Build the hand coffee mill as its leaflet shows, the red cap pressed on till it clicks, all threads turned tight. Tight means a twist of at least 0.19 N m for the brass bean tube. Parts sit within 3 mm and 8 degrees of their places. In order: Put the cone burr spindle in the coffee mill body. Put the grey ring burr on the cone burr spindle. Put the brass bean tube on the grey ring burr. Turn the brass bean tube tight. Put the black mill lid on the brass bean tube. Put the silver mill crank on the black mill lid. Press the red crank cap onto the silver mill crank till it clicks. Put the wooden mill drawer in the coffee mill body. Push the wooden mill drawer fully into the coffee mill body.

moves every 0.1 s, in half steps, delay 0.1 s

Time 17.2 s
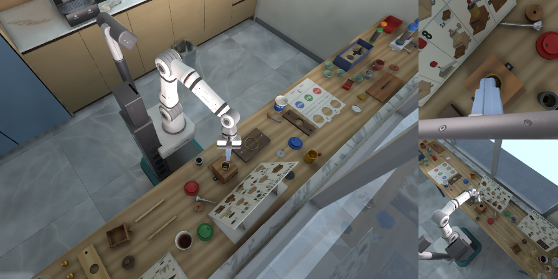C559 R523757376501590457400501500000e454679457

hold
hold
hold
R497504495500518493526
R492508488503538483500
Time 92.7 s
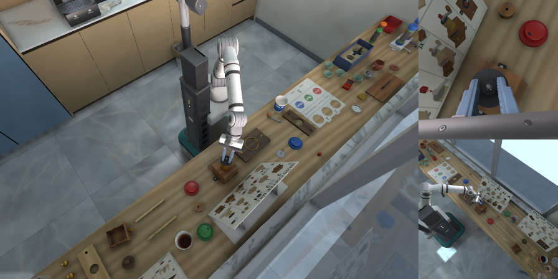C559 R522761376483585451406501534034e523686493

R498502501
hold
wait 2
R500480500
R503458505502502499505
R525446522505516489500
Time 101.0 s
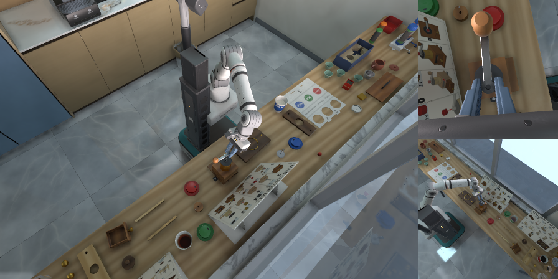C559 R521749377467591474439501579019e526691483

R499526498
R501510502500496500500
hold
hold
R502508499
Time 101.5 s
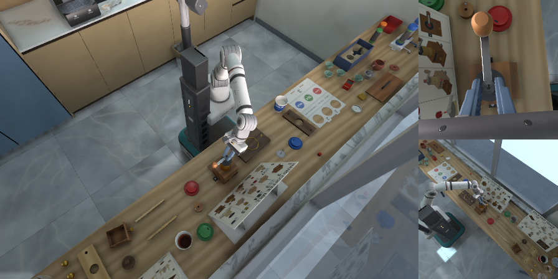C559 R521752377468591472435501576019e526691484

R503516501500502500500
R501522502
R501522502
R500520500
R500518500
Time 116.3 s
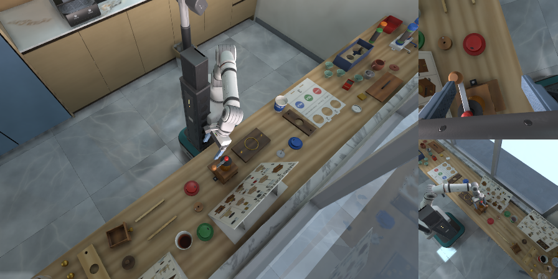C559 R501739381463591479453501588094e520690485

hold
hold
B498500500
B494500500
B489500499
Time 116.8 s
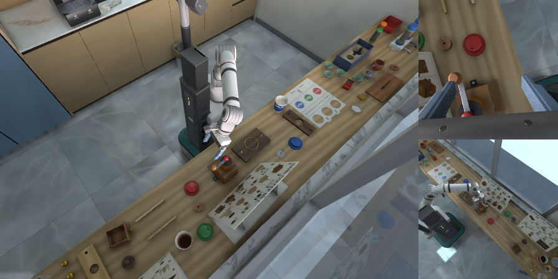C559 R501738380463591479453501588094e519690484

R500500500 B485500499
B480500499
B476500498
B471500497
B467500497
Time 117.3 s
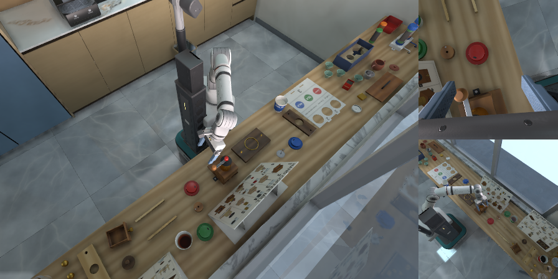C559 R493738373463591479453501588094e511690477

B463500496
B460500495
B457501494
B454501494
B451501495
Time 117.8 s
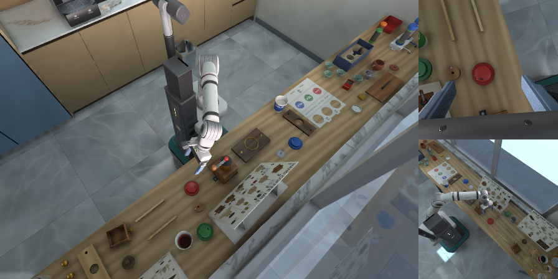C559 R476738359463591480454501589094e495690463

B449501496
B447502497
B446502498
B445502499
B444502501
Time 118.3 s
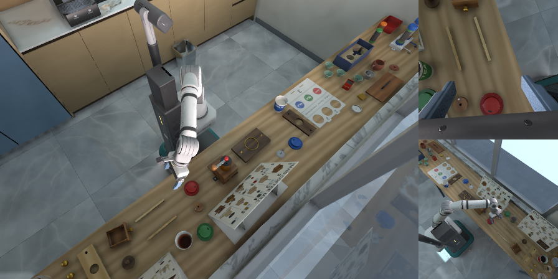C559 R450739339462591481456501590094e474690445

B443502502
B443502502
B444502503
B445502503
B446502503
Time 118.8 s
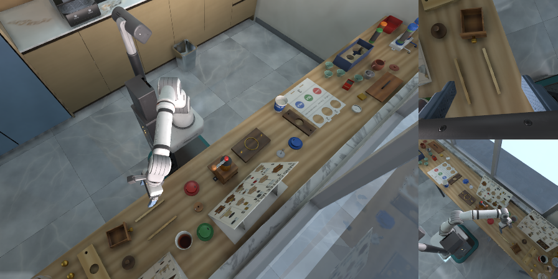C559 R429738323462591481457501590094e452690426

B447502504
B450502505
B452502506
B455502506
B457502506
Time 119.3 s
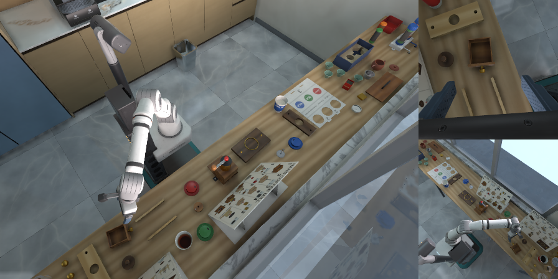C559 R408738307462591481458501591094e432690410

B461502506
B465502507
B469502507
B472502507
B476502507
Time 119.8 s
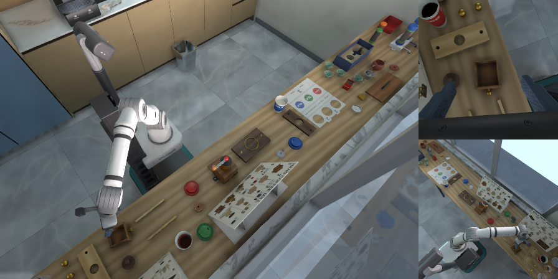C559 R392739295462591482458501591094e418690399

B481502507
B486502507
B490502507
hold
hold
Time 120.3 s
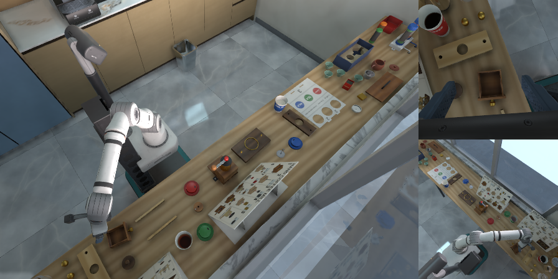C559 R389739292462591482458501591094e413690395

hold
hold
hold
R501520502 B500500500
R503544501
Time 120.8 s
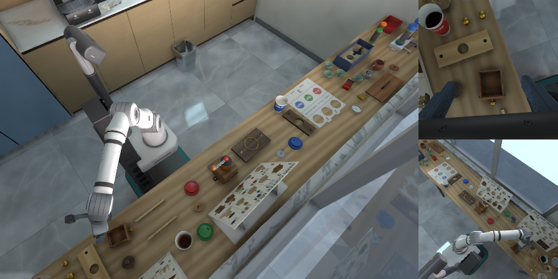C559 R389741292462591481458501591094e413690395

R503576501
R503594501
R504604502500498500500
R503606501
R504606502
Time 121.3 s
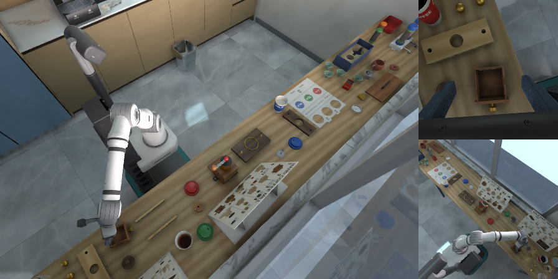C559 R390766292462590481457501590094e413691393

R503600501
R503578501
R503556501
R501528502
R500510500
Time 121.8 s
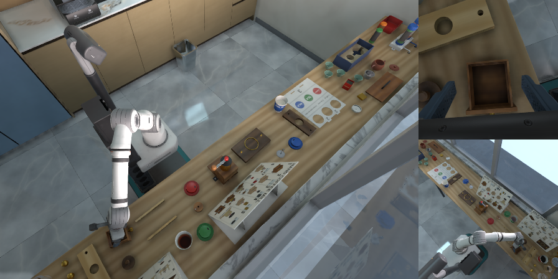C559 R390781292462590481457501590094e413694389

hold
hold
R503516501
R504534502
R504554502
R503558501
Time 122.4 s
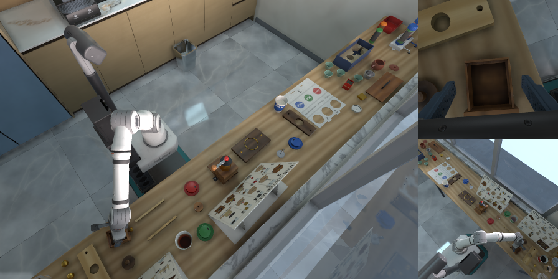C559 R391787292462590481457501590094e414695387

R503552501
R501536502
R501516502
R500506500
hold
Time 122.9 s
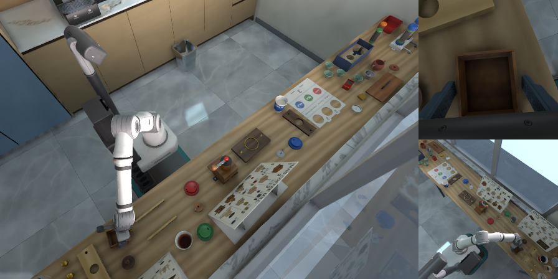C559 R391795292462590481457501590094e414697384

hold
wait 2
R500498500500498500460
R501498502500498500460
R501500502500500500460
R500500500500502500460
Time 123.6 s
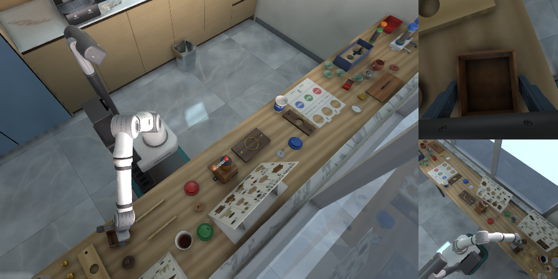C559 R391795292462590481457501590078e414697384

R500500500500500500490
R500500500500500500490
R500500500500500500490
hold
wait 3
R502476503500498500500
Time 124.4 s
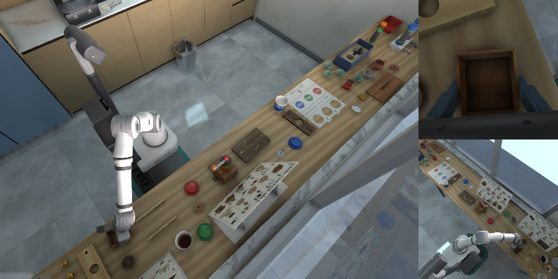C559 R391795292462590481457501590077e414697384

R508450509500494500500
R527432530500488500500
R550436553500482500500
R568454572500476500500
R578476583500474500500
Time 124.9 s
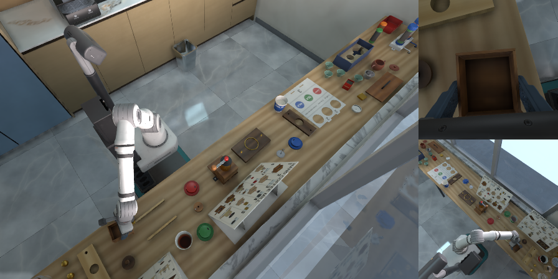C559 R402782304465590475444501583077e416688398

R581494588502472499500
R584500588502470499500
R584500588502470499500
R584500588502468499500
R584500588502466499500
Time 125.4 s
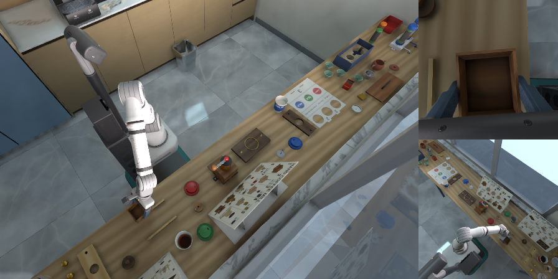C559 R421781324472590468426501567077e420681419

R584502588500464500500
R584502588500464500500
R584500588502462499500
R583500587502460499500
R581500585502458499500
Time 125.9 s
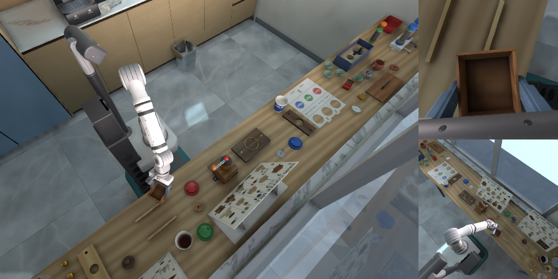C559 R441782346483590460408500540077e417678438

R579502582502458499500
R578502580502458499500
R576502577502460499500
R575500575502460499500
R571500573502458499500
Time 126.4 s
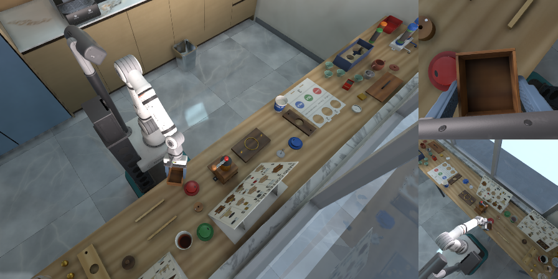C559 R460782366498590457400500505077e410678448

R571500573502458499500
R568500572502458499500
R570500571502458499500
R570500571500458500500
R570502571500458500500
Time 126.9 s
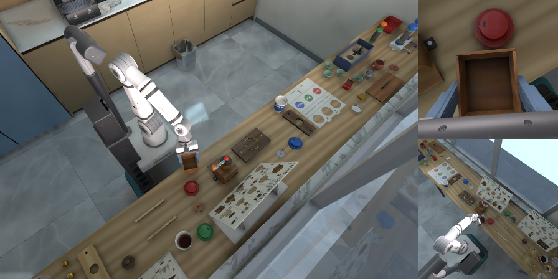C559 R479783386515590459406500465077e405678449

R570504571502458499500
R573506569502460499500
R584516557502462499500
R589530539502466499500
R575538512502476499500
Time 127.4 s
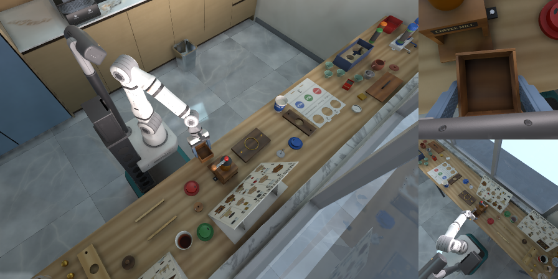C559 R496786400526590466421500439077e412678444

R552534491
R527520487500496500500
hold
hold
hold
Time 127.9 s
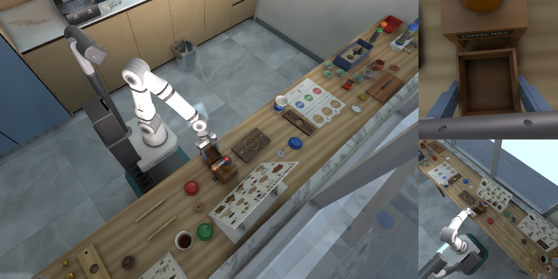C559 R503790398528590468424500435077e421678441

R506508491
R512514482
R518516476502502499500
R518508476
R519502475
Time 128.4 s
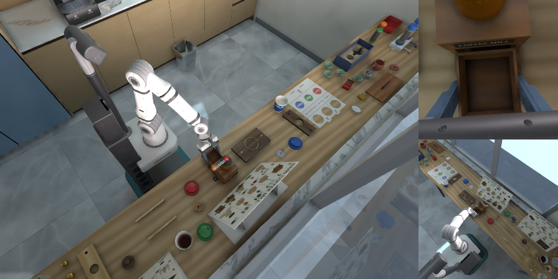C559 R506793394528591468424501435077e426678439

R521500474
R520500477
R517500482
R509500489
R504500495
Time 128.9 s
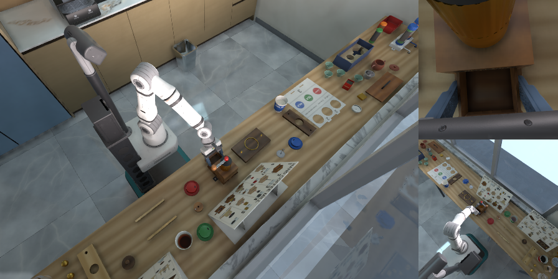C559 R511793389528590468424501435077e431679436

hold
hold
R500500500500500500525
hold
hold
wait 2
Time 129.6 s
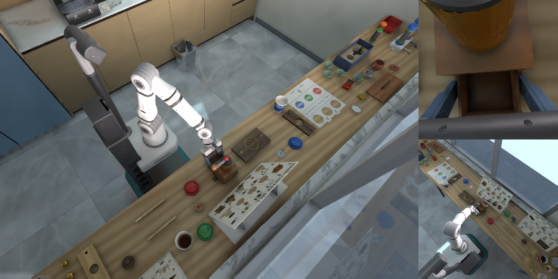C559 R511793389528590468424501435100e431679436

hold
hold
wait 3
R489500512
R477500527
R462498545
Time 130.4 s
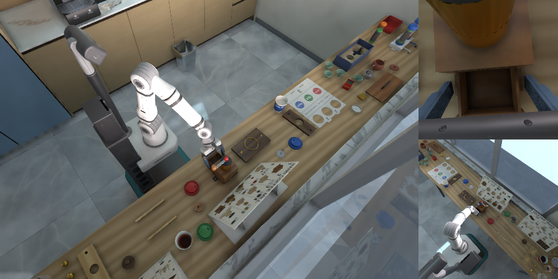C559 R508793392528590468424501436102e429679437

R456498553
R460498548
R470500535
R485502517
hold
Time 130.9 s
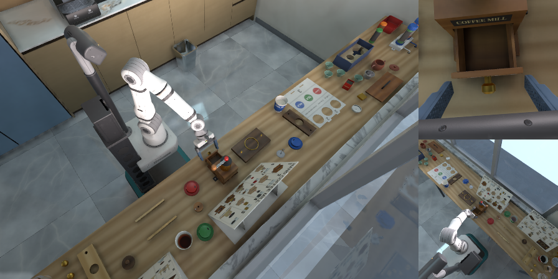C559 R500793401528590468424501435102e419678442

hold
R500500500500500500464
hold
hold
hold
hold
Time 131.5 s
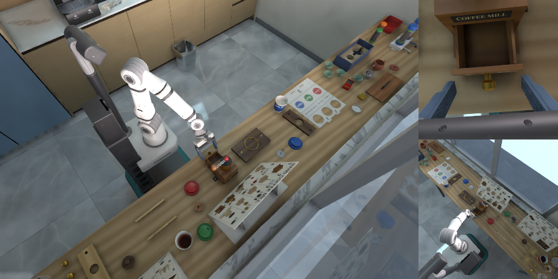C559 R500793401528590468424501435085e419678442

hold
hold
hold
R502500499
R511500488
R521500474
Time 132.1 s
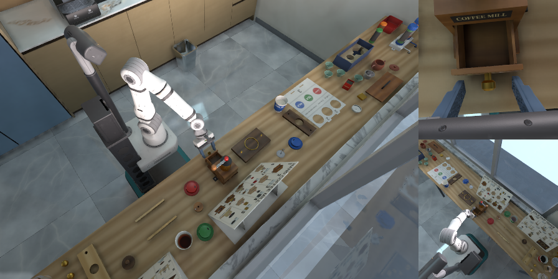C559 R501793401528590468424501435066e420678441

R532500462
R538500455
R535500459
R526500468
R519500478
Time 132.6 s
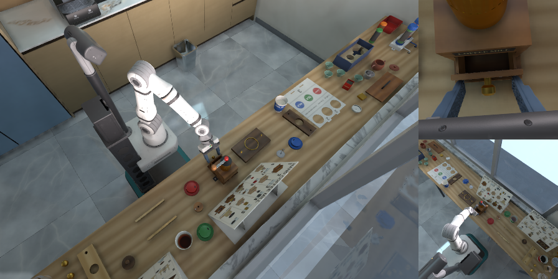C559 R508793392528590468424501436066e429679437

R513500484
R508500490
hold
hold
hold
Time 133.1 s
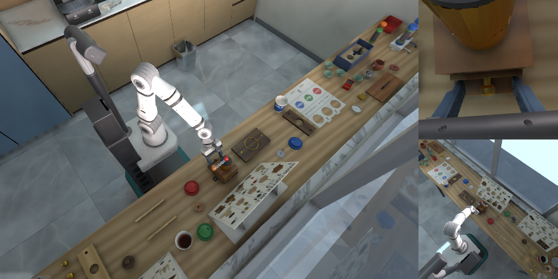C559 R511793389528591468424501435066e431679436

R494496509
R483488521500500500524
R472470533
R470450537
R477428527
R486414514
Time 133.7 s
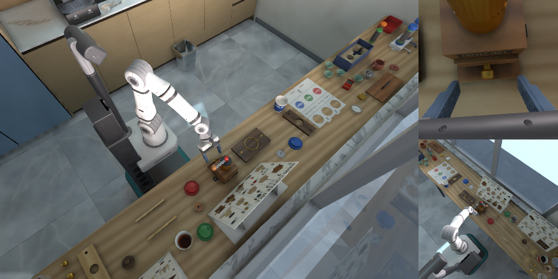C559 R505784396528590468424501435090e418678442

R494412506500500500500
R496422505
R498442504
R498460504
R498480501
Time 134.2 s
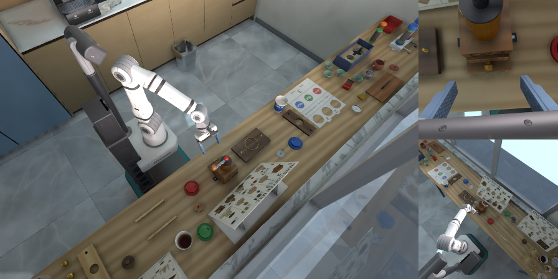C559 R504767397528590468424501435090e408678446

hold
R502500499
hold
R500500500
hold
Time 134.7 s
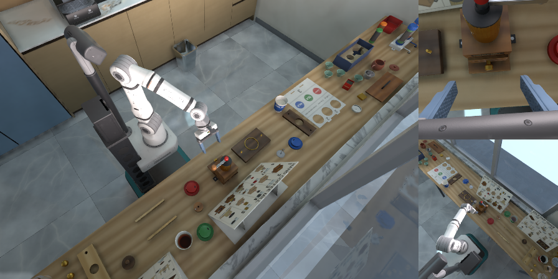C559 R504766397528590468424501435090e407678446

hold
hold
hold
hold
hold
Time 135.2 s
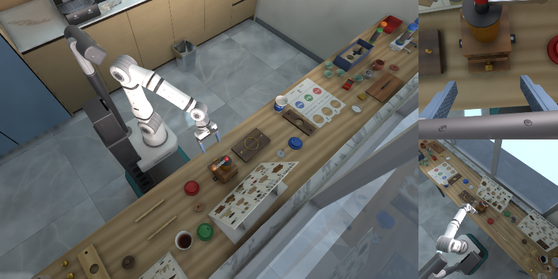C559 R504766397528590468424501435090e407678446

hold
hold
hold
hold
hold
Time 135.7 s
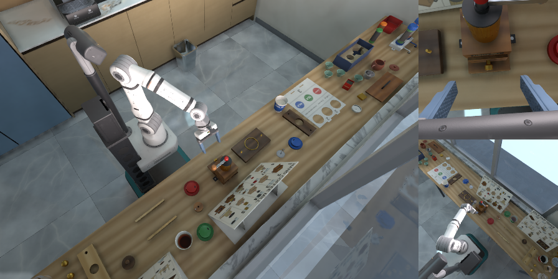C559 R504766397528590468424501435090e407678446

done
